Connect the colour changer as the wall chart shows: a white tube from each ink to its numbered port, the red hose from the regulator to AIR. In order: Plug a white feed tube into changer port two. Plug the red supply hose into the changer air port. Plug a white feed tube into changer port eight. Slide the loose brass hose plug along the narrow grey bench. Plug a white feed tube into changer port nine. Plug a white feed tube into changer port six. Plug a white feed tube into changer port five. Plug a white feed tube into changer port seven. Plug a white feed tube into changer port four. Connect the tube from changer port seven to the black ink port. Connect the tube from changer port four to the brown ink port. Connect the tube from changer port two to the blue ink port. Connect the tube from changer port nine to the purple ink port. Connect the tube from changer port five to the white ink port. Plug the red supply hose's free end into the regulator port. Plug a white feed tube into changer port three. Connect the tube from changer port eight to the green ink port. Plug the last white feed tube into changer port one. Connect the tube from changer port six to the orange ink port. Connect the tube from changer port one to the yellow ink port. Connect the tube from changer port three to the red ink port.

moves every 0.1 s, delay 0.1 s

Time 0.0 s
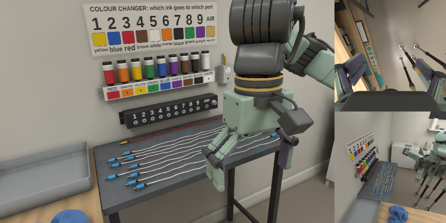C519 R531555321500600500597500523120e587514389

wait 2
R501501498499501500500
R503501494496503499500
R504502490494506499500e504500502
R506502486491508498500e506499503
R508502482489510497500e508499504
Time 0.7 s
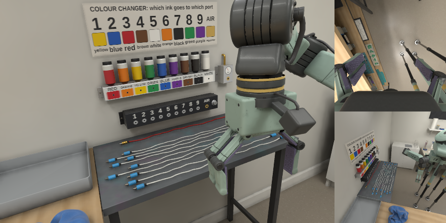C519 R532556318501600494598500517120e588515390

R509502478487513495500e508501505
R510500475484516494500e510502505
R512497471482519492500e512502507
R513493468480522490500e514503508
R512489465477525487500e515503508
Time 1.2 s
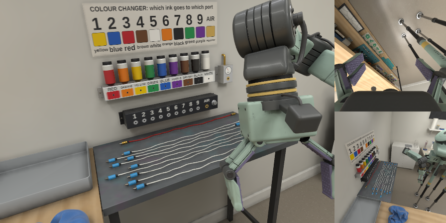C519 R538555304506593464599489487120e593515392

R511484464475528484500e517505509
R509478464474530481500e518504509
R505472465473533477500e520504509
R499467470472534473500e521504509
R493463475470536469500e522505509
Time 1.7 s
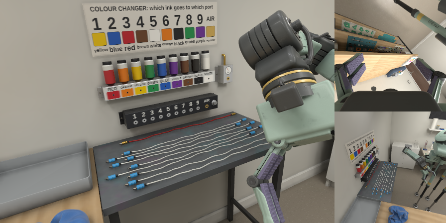C519 R541545287504569427573449455120e601515395

R486460482468537466500e523505508
R479459490467538461500
R472460501466538459500
R465462513463539457500
R460468525461539456500
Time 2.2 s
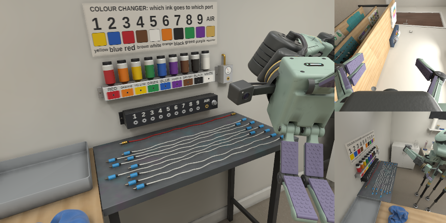C519 R529523283470520407483403485120e615516399

R457475537460538457500
R457484547461537459500
R460492556462537462500
R467500561466537467500e526497499
R476507559474535472500e523495498
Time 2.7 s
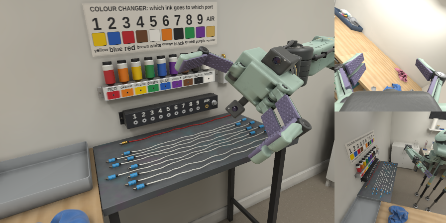C519 R509516308421503438445452568120e629516400

R485513557480533475500e520493496
R494518554485530476500e519492495
R504521552490528477500e519491494
R513526551493527476500e520491494
R523531554493528474500e522492493
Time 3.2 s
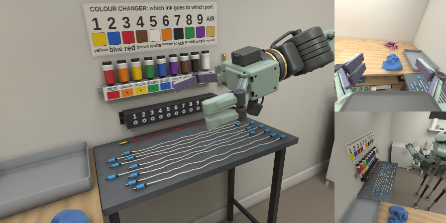C519 R506524333406526479476490596120e637514398

R534533557492528473500e526495493
R545534563491529472500e531497492
R555533566489531473500e535500491
R564530567488532474500e537503489
R570526562487532476500e538506488
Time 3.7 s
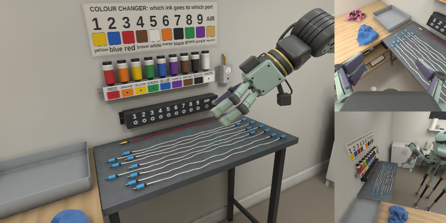C519 R532543368431570517533509594120e656514393

R574522556486532478500e538507486
R576518548486532480500e537507484
R576514540487530482500e535508483
R573511531487527484500e533508482
R569509522488524485500e529508483
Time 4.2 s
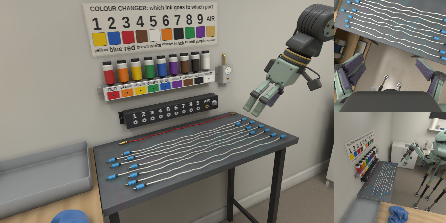C519 R570552390469592523578511561120e676520385

R563507515489522487500e525507483
R556504509490519488500e522506485
R549503505491516490500e519505486
R542501502492513492500e515504487
R533501500494510493500e512503489
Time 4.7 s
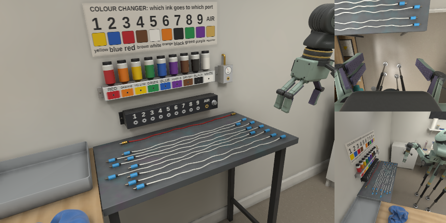C519 R596554394490599513594505534120e686523378

R526500499495508495500e508503492
R517500499497505496500
R510500500498503498500
hold
hold
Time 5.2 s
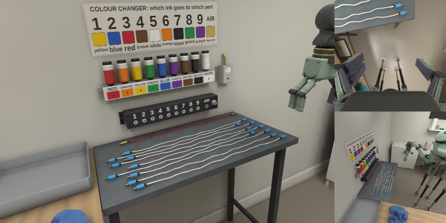C519 R607554394498600507597501523120e691525374

hold
B502502501
B506506503
B512513507
B519521511
B526528515
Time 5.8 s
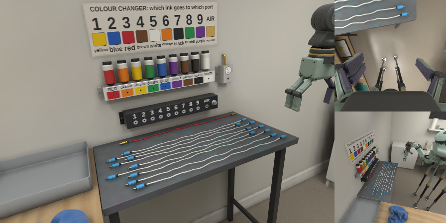C519 R603554395498600507597501524120e687525376

B531534518
B534538519
B537541521
B539543522
B538542522
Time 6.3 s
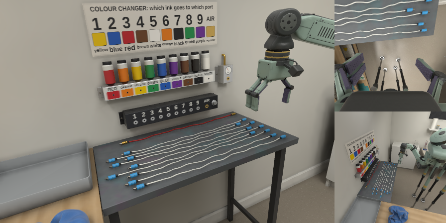C519 R573554404497600507595500531120e659525390

B536540521
B535538520
B532535519
B526529515
R502499499500500500500 B521523512
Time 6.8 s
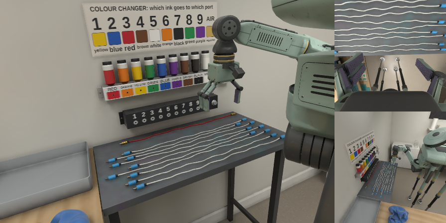C519 R535554412497600506592500538120e619525406

B514516508
B508508505
R501499500
hold
hold
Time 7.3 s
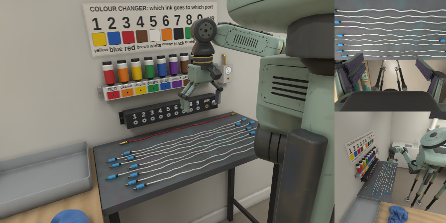C519 R525554413497600506592500540120e612525409

hold
hold
hold
hold
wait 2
R496501500500498500460e498496500
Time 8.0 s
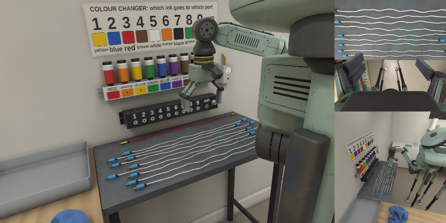C519 R525554413497600506592500540120e612525409

R490503499500495500460e495491500
R481506499500490500460e489487503
R472508500501486501460e480493511
R465510500501483501460e472499518
R462512500501481501460
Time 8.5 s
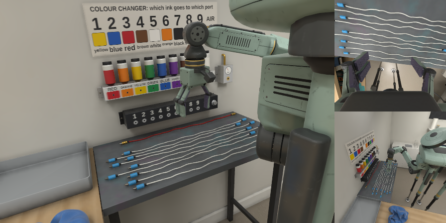C519 R516557413496600506584500554097e607521411

R461512500501480501460
R460512500501479501460
R460512500501480501460
R461511500500480501465
R462511500500480501500e466508513
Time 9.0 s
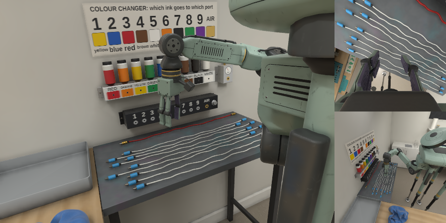C519 R495563413493600505559500581051e588524422

R461512500501480501500e466507511
R461512501501480502500e466508509
R461511500501480502500e466510508
R460511500500480502500e464509506
R461512500500481501500
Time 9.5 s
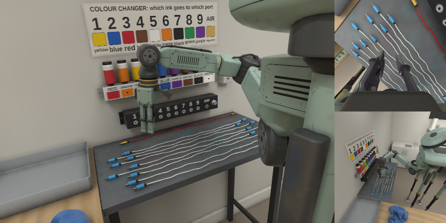C519 R473570414490599502523500597030e566529428

R461512500500480501500
R461512500501480502500
R461512500501480502500
R461514501500480502500e467511499
R463517501500480502500e468509497
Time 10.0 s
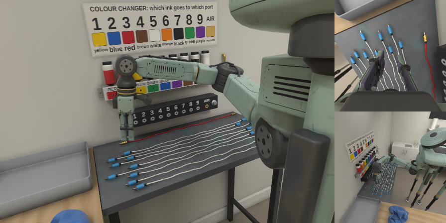C519 R453576414489599498487501599030e547535429

R468521500500481501500
R476522500500484501500
R483522500500488502500
R492518500501494502500
R497513500501498501500
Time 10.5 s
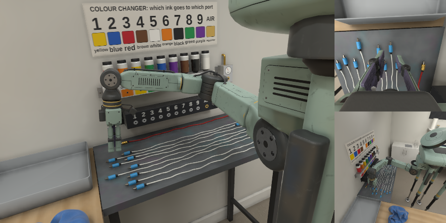C519 R441586414488599495463501593030e537541428

R499507500
R500502500500500500500
hold
hold
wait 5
R500506500500499500488
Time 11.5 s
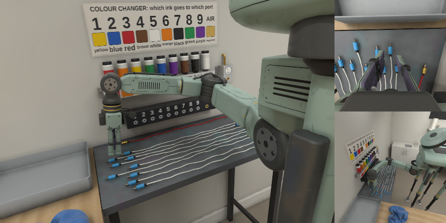C519 R441589414488599495462500593030e537543428

R500512500500497500500
R499518500500496500500
R500519500500497500500e502508501
R500517500500498500500e502507501
R500511500e501504500
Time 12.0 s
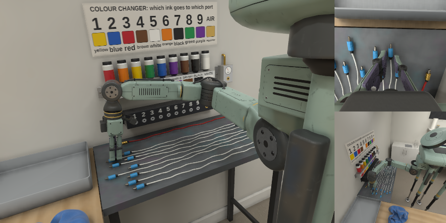C519 R441597414488599495458500591018e537547428

R500506500
hold
hold
R500501500500500500482
hold
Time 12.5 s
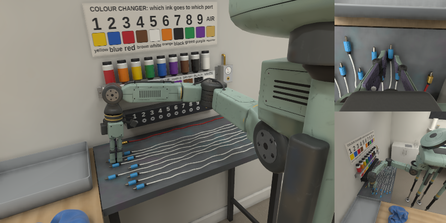C519 R441598414488599494458500591017e537547428

hold
hold
hold
hold
hold
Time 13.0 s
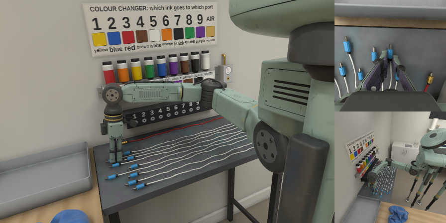C519 R441598414488599494458500591012e537547428

hold
R500495500
R500487500500501500500
R501477501500506500500
R503472501500511500500
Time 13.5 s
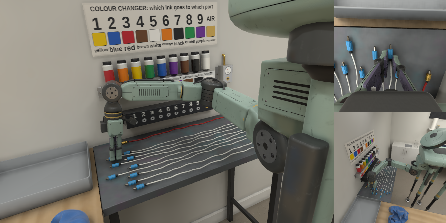C519 R441594414488599495459500591012e537547428

R505472502500515500500
R506474503500518500500e506481499
R508476505500520500500
R511478506500520500500
R514481507499520501500
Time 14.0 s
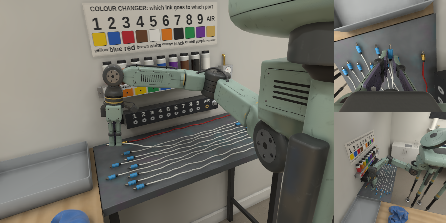C519 R445580416487599499492500600012e541537428

R516483508499520501500
R518485509500520500500e518487500
R519487510500519499500e517485499
R520489511500519500500
R520490511500520500500
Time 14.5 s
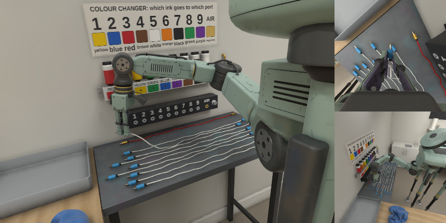C519 R453573420486599503524500597012e548532428

R521492512500520500500
R521494513500519500500
R522495514500520500500
R521496514500520500500e520492498
R520499514500519500500e519491497
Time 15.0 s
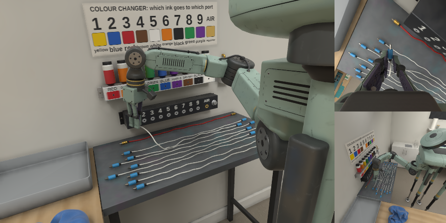C519 R465569427488599509559500580012e561528428

R520501516500520500500e518493497
R518504517500520500500e515498498
R515506519500519500500
R508510519501519500500
R501513518501518500500
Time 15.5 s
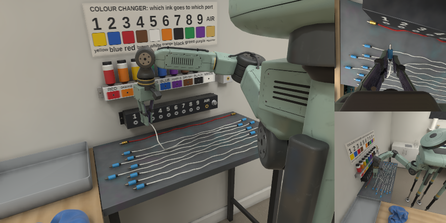C519 R474571436491599512582501557012e568527427

R496513515501515500500
R495512514500511500500
R495507512
R496504510
R497501506501500500500
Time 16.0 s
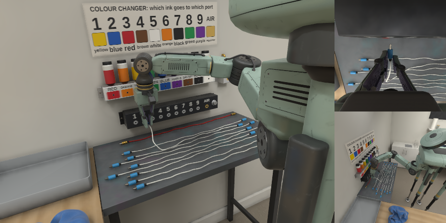C519 R472576443494599514592500540012e565528427

R499500502
hold
hold
hold
hold
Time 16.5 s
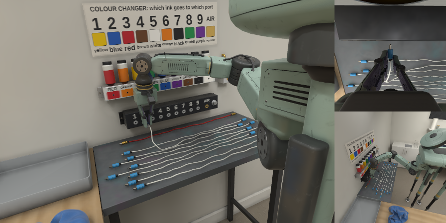C519 R471576444494599515592500540012e564529428

hold
hold
R499500502
R498501504
R497501505
R497500506e496498500
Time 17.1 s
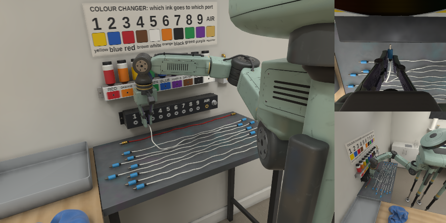C519 R471576445494599515592500540012e564529428

R497500506e496498500
R498500505e498499500
R499500504e499500500
R499500503e499500500
Re500500500
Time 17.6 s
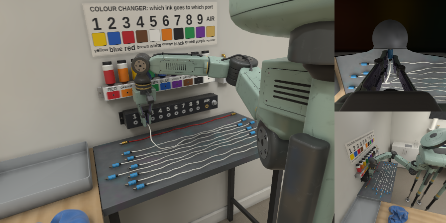C519 R470576447494599514592500540012e562529428

hold
hold
R498500504
R497500507501500501500
R496500509
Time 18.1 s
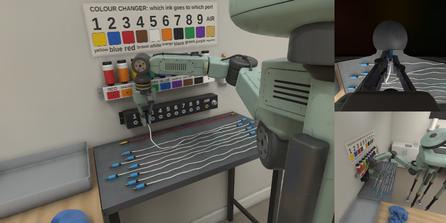C519 R470576447494599514592500540012e562529428

R496500509
R497500508
hold
hold
R499500502
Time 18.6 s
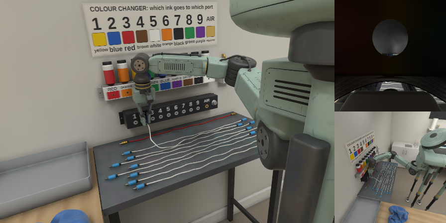C519 R469576449494599513592500540012e561529428

R501500499
R501500498
hold
hold
R501500499500500500513
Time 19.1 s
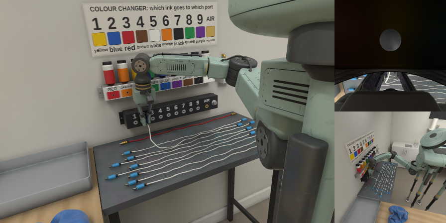C519 R469576449493599515592500540012e562529428

hold
hold
hold
hold
hold
hold
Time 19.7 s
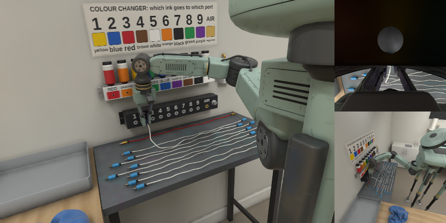C519 R469576448493599515592500540017e562529428

hold
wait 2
R501495497500500500505
R504489492500501500500
R509482481499505500500e508485495
R515479473499509501500
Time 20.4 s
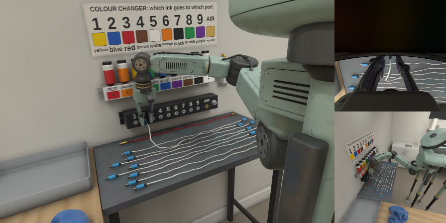C519 R471574446493599515592500539030e564526427

R529481477498513502500
R544486487498516502500
R553493501497518502500e549498490
R555498512497518502500e550501487
R555501518497518502500e550504485
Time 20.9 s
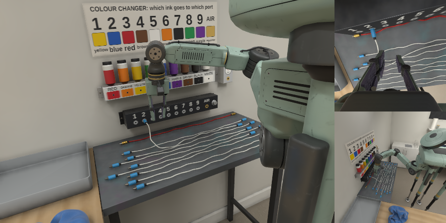C519 R487566438493599515598504517030e579523423

R554502519498518502500e547507484
R553501519498518502500e544507482
R554501520498518502500e541507480
R554502522499518503500e539508478
R553502523499518503500e536508478
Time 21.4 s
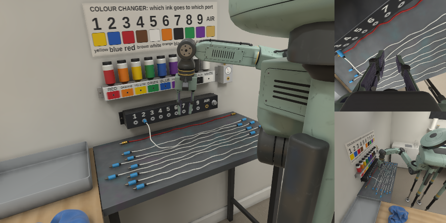C519 R515567448493599513598509485030e604526414

R550504525499517502500e530508480
R549506529500518502500e525508482
R546508533500518502500e520508485
R544509535500517503500e516509488
R543510537500517503500e512511492
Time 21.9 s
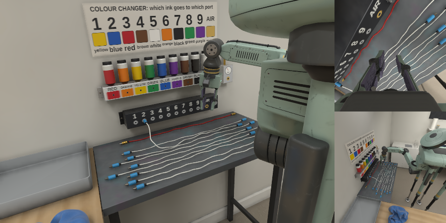C519 R541569462492599515588514455030e619531404

R542510538501518503500e509509494
R540510538501518502500e506507496
R540511538502517502500e504508498
R541511539502518502500e501508501
R540512539502518503500e499507503
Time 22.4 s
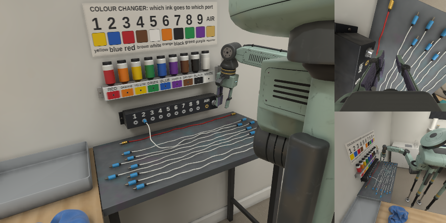C519 R565575483491598518567519428030e623536402

R536515539502517502500e496508506
R530520538502516502500e493509509
R521523533502514501500e492513510
R511523525502510501500e492512510
R502517515502505500500
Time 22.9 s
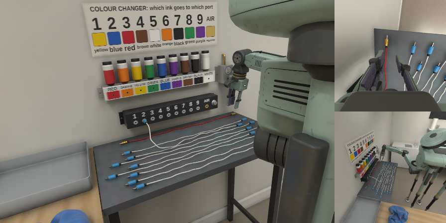C519 R581585501493597522543523413030e620542406

R498512509
R497506504
hold
hold
hold
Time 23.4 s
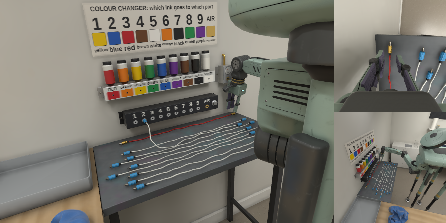C519 R581589504494597524541524412030e619543407

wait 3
R500505502500500500488
R500511504
R499518505
R498520505
R498517504
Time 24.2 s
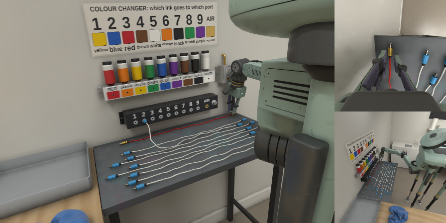C519 R581594506494597524540524412018e618546408

R499511503
R500505501
hold
hold
R500503501500500500482
hold
